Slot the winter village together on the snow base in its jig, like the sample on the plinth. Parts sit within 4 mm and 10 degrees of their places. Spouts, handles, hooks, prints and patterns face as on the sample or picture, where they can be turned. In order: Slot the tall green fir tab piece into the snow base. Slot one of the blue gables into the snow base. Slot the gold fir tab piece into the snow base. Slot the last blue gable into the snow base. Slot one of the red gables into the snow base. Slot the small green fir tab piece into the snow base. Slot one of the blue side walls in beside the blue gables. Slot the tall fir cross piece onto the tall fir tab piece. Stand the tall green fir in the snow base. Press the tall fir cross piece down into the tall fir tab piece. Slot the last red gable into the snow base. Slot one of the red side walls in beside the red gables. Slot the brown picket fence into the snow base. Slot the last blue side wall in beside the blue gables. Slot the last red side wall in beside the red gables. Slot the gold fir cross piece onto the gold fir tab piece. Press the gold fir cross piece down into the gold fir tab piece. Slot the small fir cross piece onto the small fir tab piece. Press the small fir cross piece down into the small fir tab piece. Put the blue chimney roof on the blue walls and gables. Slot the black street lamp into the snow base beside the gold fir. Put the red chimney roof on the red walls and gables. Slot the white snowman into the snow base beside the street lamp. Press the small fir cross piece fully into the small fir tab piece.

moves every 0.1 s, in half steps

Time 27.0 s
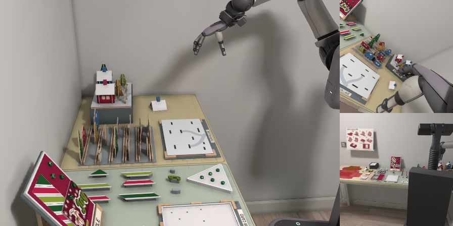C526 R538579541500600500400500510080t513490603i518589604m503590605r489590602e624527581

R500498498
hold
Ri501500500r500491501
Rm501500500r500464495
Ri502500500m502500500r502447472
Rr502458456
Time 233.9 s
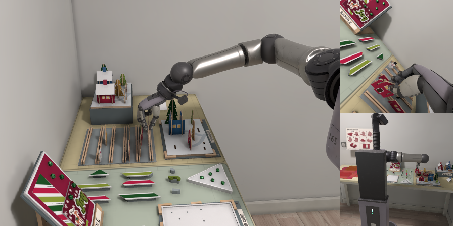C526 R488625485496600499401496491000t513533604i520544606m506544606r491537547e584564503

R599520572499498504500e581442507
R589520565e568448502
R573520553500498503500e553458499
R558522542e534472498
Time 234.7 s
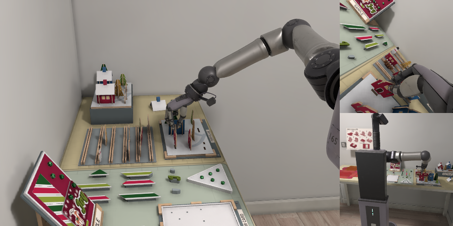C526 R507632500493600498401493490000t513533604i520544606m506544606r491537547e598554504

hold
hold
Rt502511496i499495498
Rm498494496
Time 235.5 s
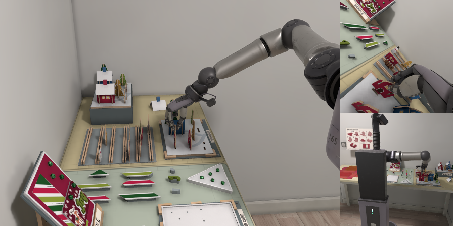C526 R507633500493600498401493490000t513533604i521544606m505544606r491537547e598555504

hold
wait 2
R498500496
hold
hold
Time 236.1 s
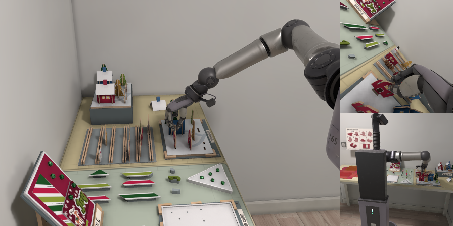C526 R507633499493600498401493489000t513533604i521544606m505544606r491537547e598555504

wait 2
R502502497502500501500
R504504495503500502500
R504506495505500504500
R502506497503500502500
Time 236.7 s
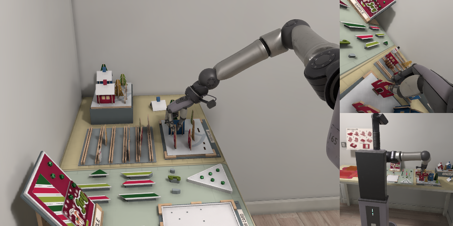C526 R507634499492600499401492489000t513533604i521544606m505544606r491537547e598554504

hold
hold
R500500497
hold
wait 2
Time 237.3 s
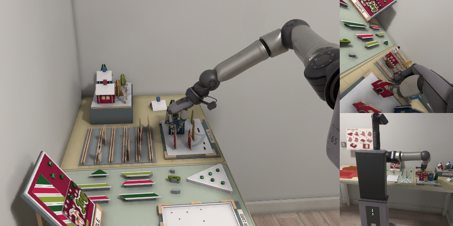C526 R507634499492600500401492489000t513533604i521544606m505544606r491537547e598554504

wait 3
R501502498
R501504498
R501506498
R500506497
hold
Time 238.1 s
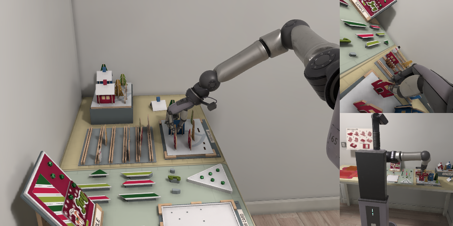C526 R508635499492600500401492489000t513533604i521544606m505544606r491537547e597555504

R500502497
hold
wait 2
R500504497t502516494i497492497m499492496
R500506497t503519492i497490496m499490495
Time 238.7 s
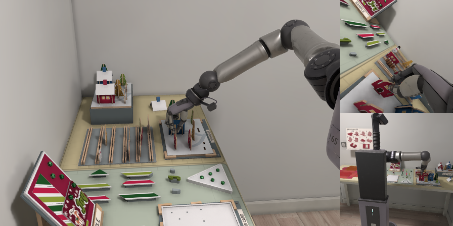C526 R508635499492600500401492489000t513533604i521544606m505544606r491537547e597555504

R500510497t503520491m499490494
R501512498
R500512500i496490496
R500510500
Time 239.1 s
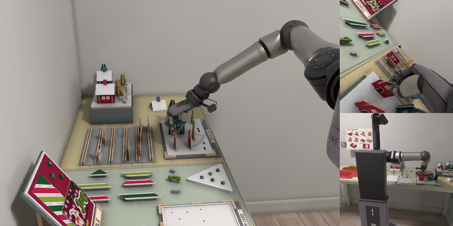C526 R508637499491600500401492489000t513533604i521543606m503543605r491537547e597555504

R498508499
hold
hold
R500508500
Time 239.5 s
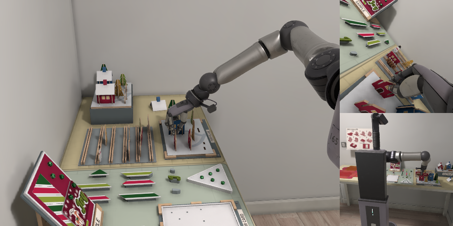C526 R507637499491600500401491489000t513533604i520543606m502543605r491537547e597556504

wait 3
R500504500t501510497i498494498m501495498
R500500500t500499500i500499500m500499500
Rt500499500i500501500m500501500
R500498500t500498500i500505501m499503500
R501488498t500497500i500505500m499504500
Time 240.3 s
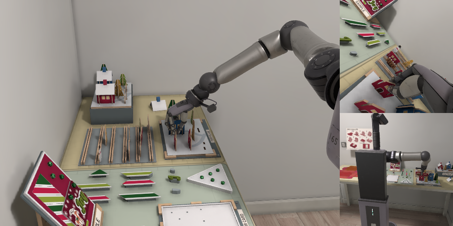C526 R508637499492600500401492489002t513530605i520545606m502545605r491537547e597555504

R500474497t500494500i500511500m500507500r500499502
R498452496i501512499m501506500r500499504
R494438495t500498500i501509500r500499504
R469440488501500498500i500502499m502502500r500499504
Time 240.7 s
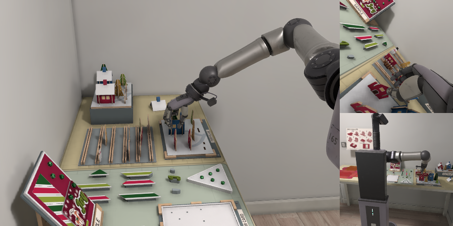C526 R507630499492600500401492489015t512526605i521556606m503552605r491535551e599554504

R441454479500500497500i500498499m502501500r501499504
R409484468499500494500m502501500r501499503
R390508464500500493500i500499500r500499502
R382524458500498493500
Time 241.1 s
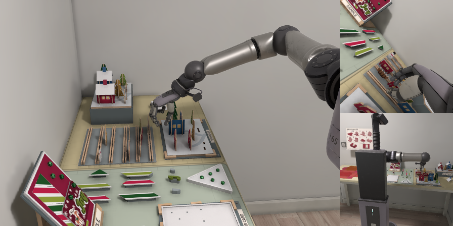C526 R494627495495600500401495489014t512526605i520553605m505553605r492534555e591559504

R382530458500498493500
R389530459
R400530464501500496500
R415528467501500496500e412556461
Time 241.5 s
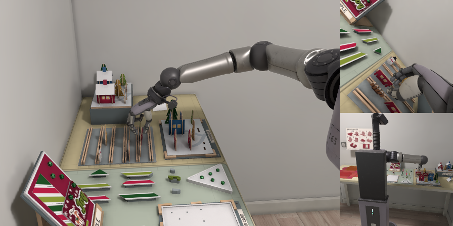C526 R477632489498600500401498488014t512526605i520553605m505553605r491534555e575571501

R432528475501500496500
R454530481
R473530490
R488520493
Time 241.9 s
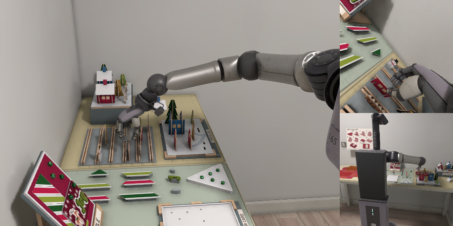C526 R469637487500600500401500488014t512526605i520553605m505553605r491534555e565577495

hold
hold
R501500498
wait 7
R503504500
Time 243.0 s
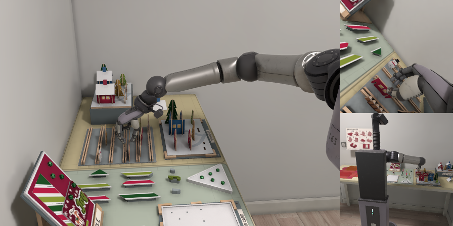C526 R469638487500600500401500488014t512526605i520553605m505553605r491534555e564577495

R504512498
R504522498
R504528498
R501528498
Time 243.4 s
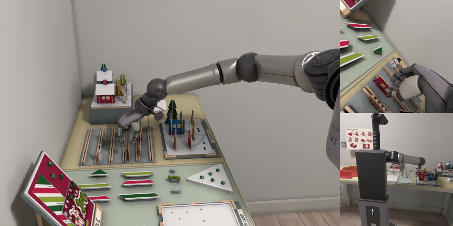C526 R469641487500600500401500488014t512526605i520553605m505553605r491534555e564578495

R501522498
hold
hold
hold
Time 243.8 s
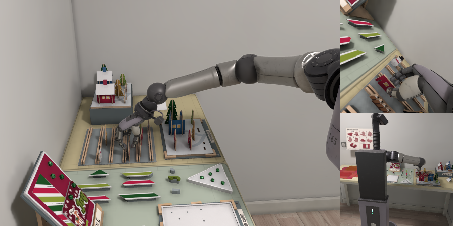C526 R469644487500600500401500488014t512526605i520553605m505553605r491534555e564579494

hold
Rt500504500i500495500m500496500
Rt500505500i500494500m500495500
Rt500505500i500494500m500495500
Rt500505500i500494500m500495500
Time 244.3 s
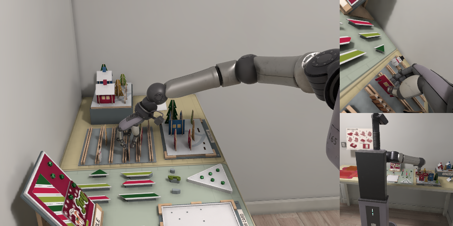C526 R469644487500600500401500488005t513530605i520548606m505548605r491534555e564579494

Rt500505500i500494500m500495500
Rt500505500m500495500
Rt500504499i499497499m500499499
Rt501507497i498497498m500498498r500500498
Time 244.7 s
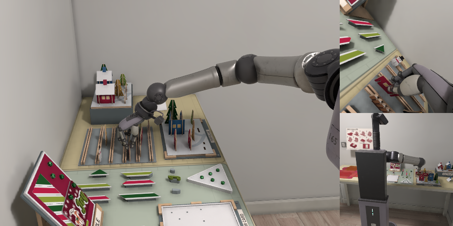C526 R469644487500600500401500488000t512532606i521544606m505545606r491534555e564579494

hold
Rt501509497i499495498m500495498r500500497
Ri499494499
hold
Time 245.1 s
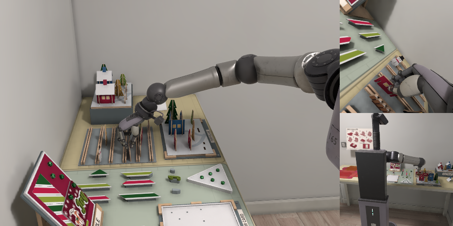C526 R469644487500600500401500488000t512533605i520544606m506545606r491534552e564579494

Rr500501498
hold
hold
R501484498t502516494i498493497m499492496
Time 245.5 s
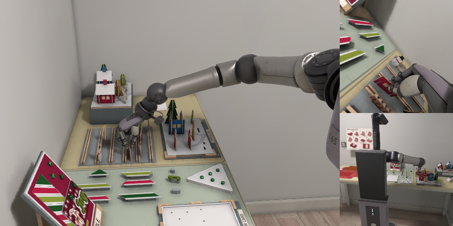C526 R469644487500600500401500488000t512533605i520543606m506545606r491535550e564579494

R504468498501498498500t503525489i497488495m498488494r500500499
R512446501500490500500t504530485i496485493m498486492r500501498
R522434501500480500500t505530485m499486492
R535432503499468502500r500501498
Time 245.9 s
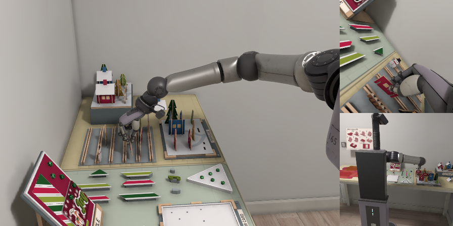C526 R470638487500600500401500484000t512534605i519543606m505544605r491536549e565576496

R542440506499460502500i497485493
R549454508499454502500
R551466508499450502500
R551476508499448502500
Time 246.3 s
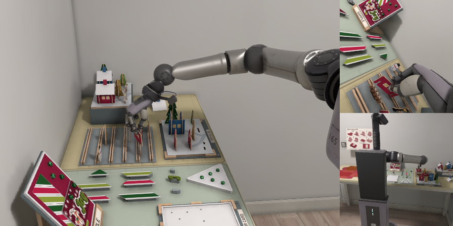C526 R477630488499600500407499462000t512534605i520543606m507544605r491536547e571572499

R552480506499448502500
R552482506499448502500
R551482508499448502500
R551484508499448502500
